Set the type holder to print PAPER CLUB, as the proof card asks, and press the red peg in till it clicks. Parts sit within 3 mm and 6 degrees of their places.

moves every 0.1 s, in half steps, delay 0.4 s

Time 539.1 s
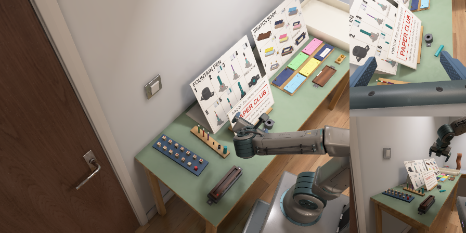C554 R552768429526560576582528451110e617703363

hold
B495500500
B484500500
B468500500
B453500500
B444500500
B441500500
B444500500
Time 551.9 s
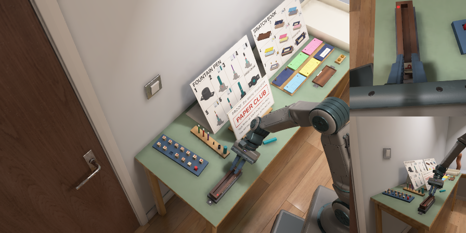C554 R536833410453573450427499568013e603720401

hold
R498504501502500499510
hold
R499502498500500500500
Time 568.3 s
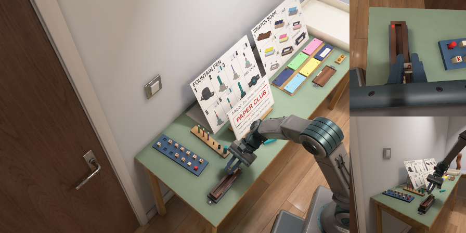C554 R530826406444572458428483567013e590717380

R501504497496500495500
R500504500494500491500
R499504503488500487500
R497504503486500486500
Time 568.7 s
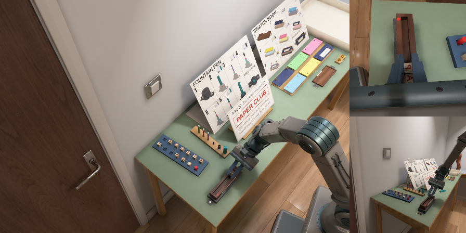C554 R532832404444572458428483567013e588718382

R497506503488500486500
R499506503491500488500
R501504504
R503504507497500499500
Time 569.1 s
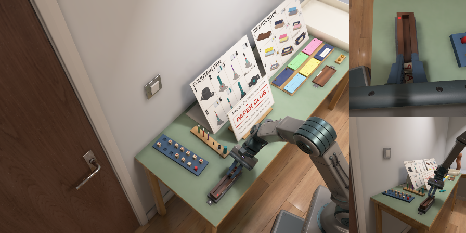C554 R532832404448573455427490567013e586720383

R504506505
R501506502
hold
hold
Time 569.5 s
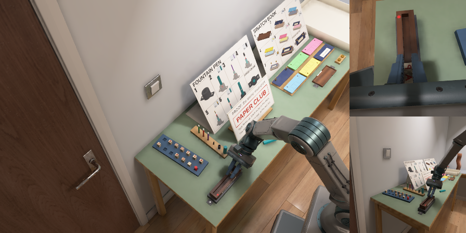C554 R532833405454573450427500568013e583722384

R500502500500500500510
hold
hold
hold
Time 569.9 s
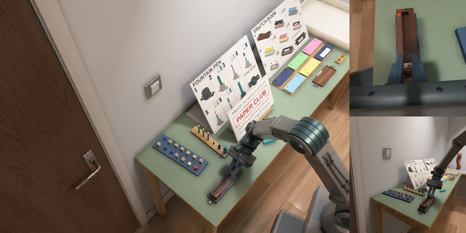C554 R532834405454573449426500568013e583723385

R500490500
R500472500
R490462508505488496500
R470466523512468491500
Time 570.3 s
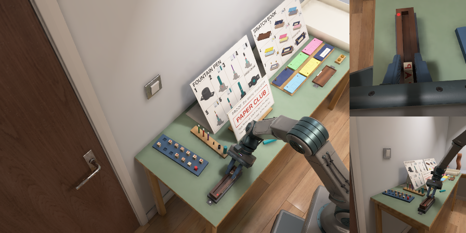C554 R532834405454573449426501568023e583723385

R450480537517450489500
R442496543522440489500e436552506
R439506546524436490500
R436510545525434492500
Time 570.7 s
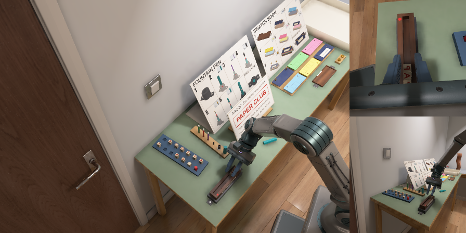C554 R531829406458574448423500564023e585721383

R437512547526434496500
R437510547528436500500
R437510547527436502500
R435510548526434505500
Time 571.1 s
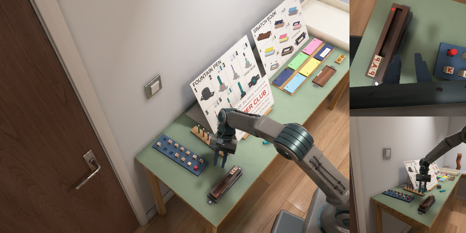C554 R519828415486585449403500526023e574730384

R435510548525434509500
R434510546526434511500
R437508547523436514500
R439510546521438515500
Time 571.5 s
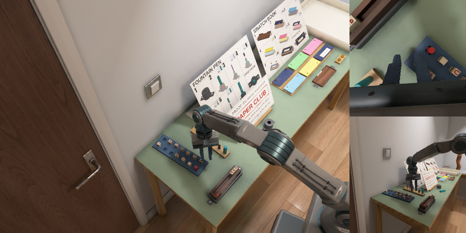C554 R507830424507593464402500480023e563744387

R447508540517446515500
R459506527512460513500
R474502517506476510500
R490500508504490505500
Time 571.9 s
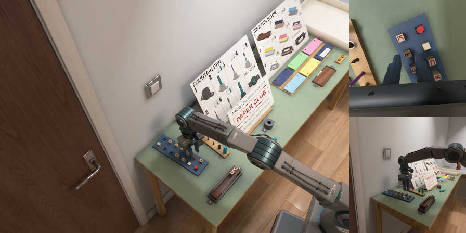C554 R494833434511598484421499438023e556756390

hold
R500500500500500500500
R500500500
hold
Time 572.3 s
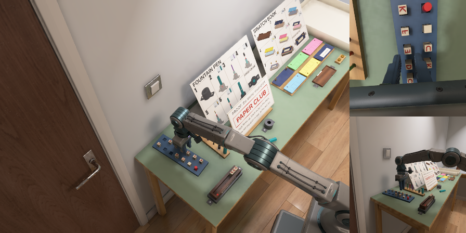C554 R486834439506600494440499420023e554763392

R504512494
R514532488
R517544484
R509540490
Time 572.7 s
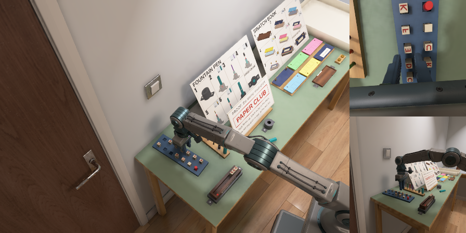C554 R486834439506600494440499420023e554763392

R501530497
R501520502
hold
hold
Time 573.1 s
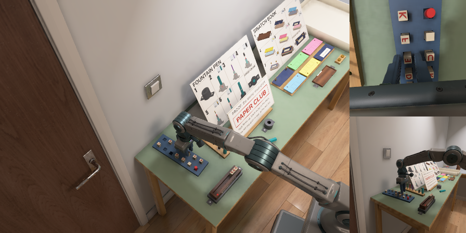C554 R489840437506600494440499420023e554760390

R500500500500500500477
hold
hold
hold
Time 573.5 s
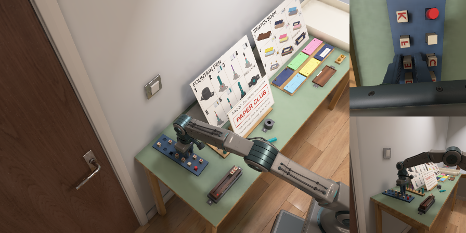C554 R489843437506600494440499420023e554761390

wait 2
R500490500
R500478500
R500462500
R502452499500502500500e505482491
R513442490499514503500e512458480
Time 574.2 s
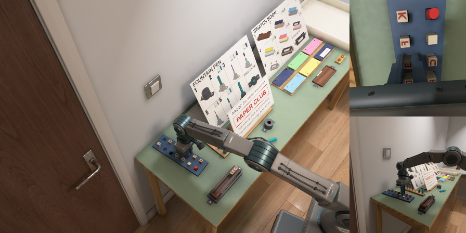C554 R489843437506600494440499420013e554762390

R527436481499530503500
R544450470497550503500
R555476465495562504500
R559496459496568506500
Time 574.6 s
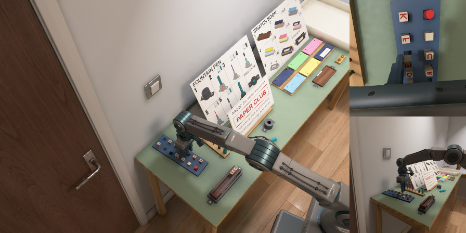C554 R489835437506600494439499421013e555759389

R560498461498568505500
R559500459498568505500
R559500459498568505500
R559500459499568507500
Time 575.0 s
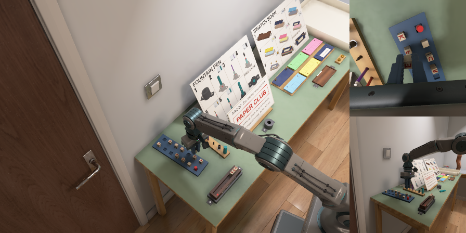C554 R498828431500600491415495448013e560744382

R560500461499568507500
R558500462500568506500
R558500462502568506500e540460443
R555500461502566506500
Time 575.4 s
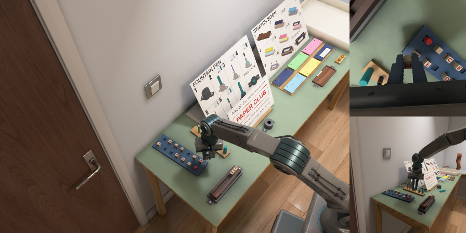C554 R510828422492599492401491494013e569730372

R552500464502562506500
R543500472501548504500
R529500480501534502500
R513502490502518499500
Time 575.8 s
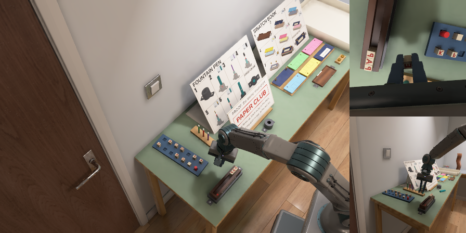C554 R522828415484599499410486541013e578721362

R506502498
hold
hold
R498500484498498501500
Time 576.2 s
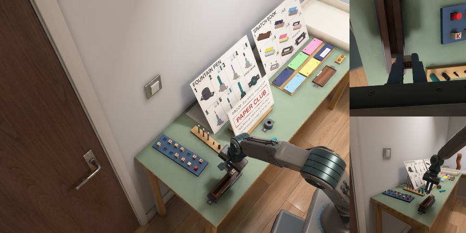C554 R529828409482598505427484567013e584716354

R497504467
R504516468
R512526480
R510526494
R506520498
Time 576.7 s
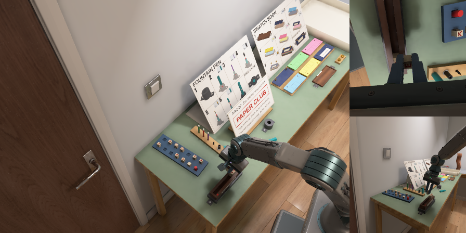C554 R530828408483598505428484567013e585715353

R503512497
R503506497
R503504497497500497500
R500504500493500492500
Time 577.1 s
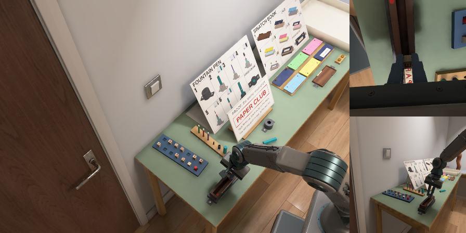C554 R531832404483598505427484567013e585715352

R499506503488500487500
R497506503485500484500
R500504504486500486500
R499504503489500489500
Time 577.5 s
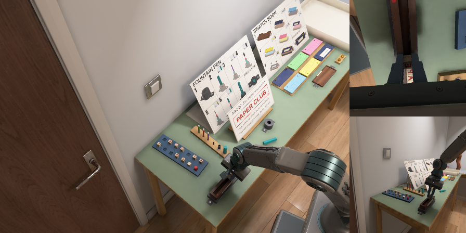C554 R531834403483598504427485567013e584716352

R502506506
R502506506
R504506505
R503506501
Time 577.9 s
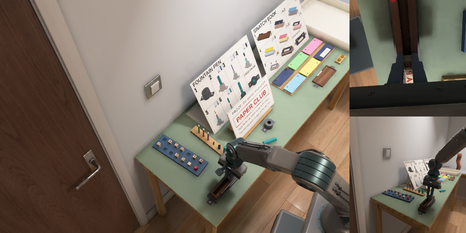C554 R531835404493600495426498568013e578720354

R500504500
hold
hold
R500504500499500498510
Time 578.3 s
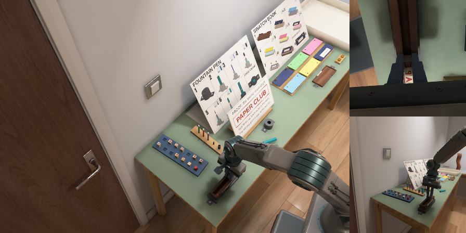C554 R532836404495600493426501568013e577721355

hold
R500502500500500500500
hold
R500490500
R500474500
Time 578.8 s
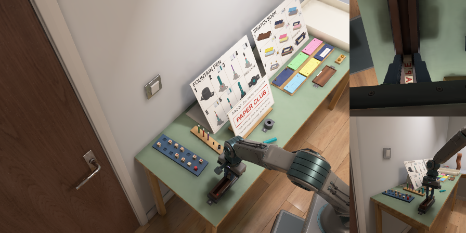C554 R532836404495600493426502568023e576721355

R484462509497512503500
R458464523492532507500
R431478538490550513500
R415494545488562518500
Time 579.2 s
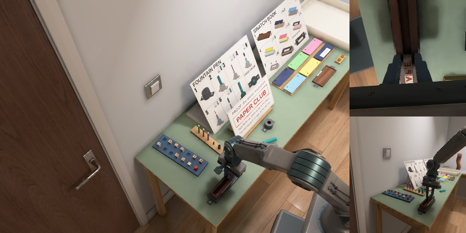C554 R532835404495600493426501568023e577721355

R409504547489566522500e456538520
R408508550492568523500
R408508550494568524500
R408506550497568525500
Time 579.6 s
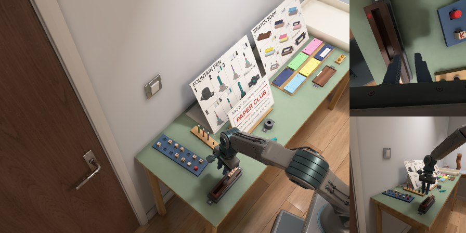C554 R522829410487599490445501584023e576722357

R408506550501568525500
R406506550503570525500
R408506550505568524500
R412506550509566522500
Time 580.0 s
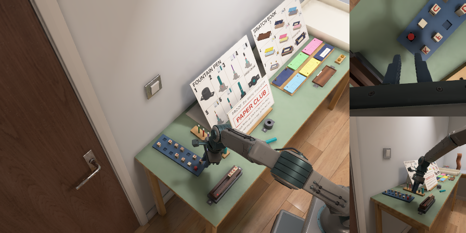C554 R503831420468595495489502599023e567729361

R424506541510556520500
R441502530510544515500
R464500519506528510500
R484500509
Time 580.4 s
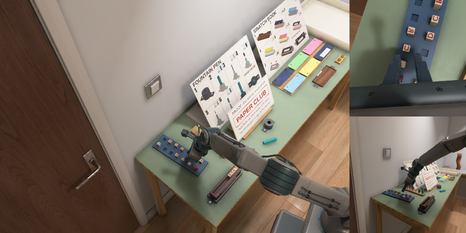C554 R485832430456589515536502593023e559738359

hold
hold
hold
R490520506
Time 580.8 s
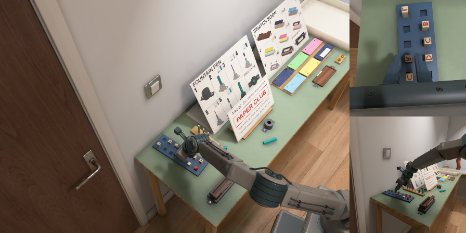C554 R474833435455584531560502580023e552749354

R482538514503502501500e480538510
R486546512e481538507
R493536503
R500522500
R501514502
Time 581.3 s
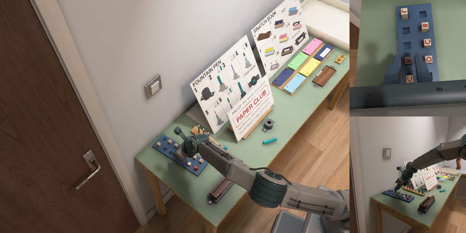C554 R474834436455583532560502580023e551750355

hold
R502500499
R500500500500500500477
hold
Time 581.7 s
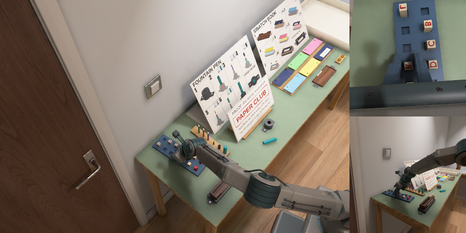C554 R472842437455583533561501579023e549756356

hold
hold
hold
hold
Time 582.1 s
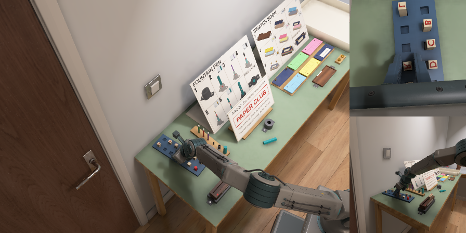C554 R472842438455583533561501580014e549756356

R500490500
R500478500
R500462500
R504452499500498500500
R517438489499486498500
R536432477501472497500
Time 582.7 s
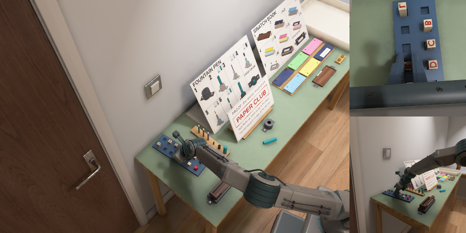C554 R472842437455583533561501580013e549756356

R562448460506454498500
R580476447507438497500e577398525
R588496441507430497500e579410535
R590502440507426497500e574426539
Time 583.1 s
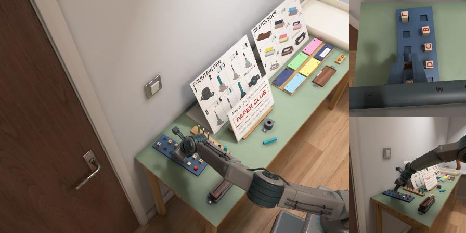C554 R473833437454583531558501582013e552750355

R591504438507426497500e569440537
R591502438508426499500e561452529
R591502438507428501500e553462526
R590502440505428502500e546470523
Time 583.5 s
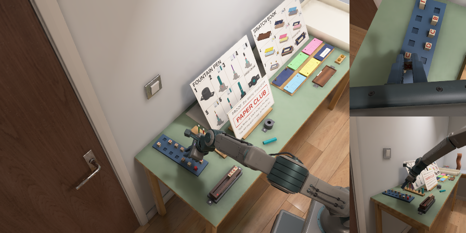C554 R487825427446583516522496597013e566730359

R588502441505428502500e540476519
R584504445505432502500e534482514
R568502455503446503500e524488512
R548502470501462502500
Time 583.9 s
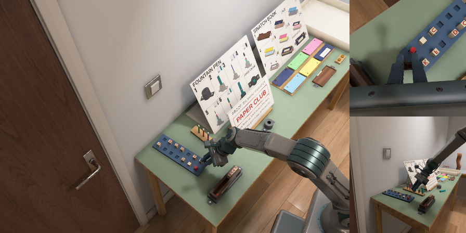C554 R506825414443582493472489595013e580720365

R524502484500480500500
hold
R502500499
R501500502500500500500
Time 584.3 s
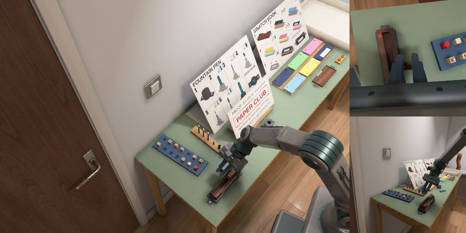C554 R522825403449581472434484573013e587715368

hold
hold
R508516493
R516530487
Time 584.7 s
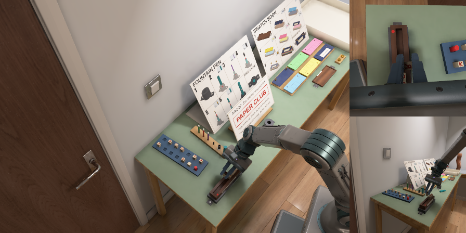C554 R525826401452581467428484567013e588715369

R515532490
R507522497
R504512499
R503506497
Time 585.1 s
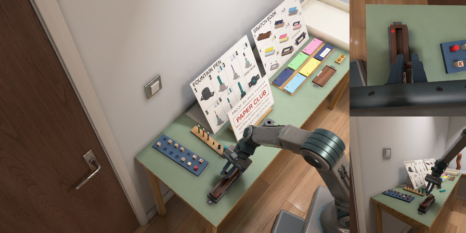C554 R526827401451581467428483567013e588715369

R501502497497500497500
R500504500494500491500
R499506503488500487500
R497506503485500484500
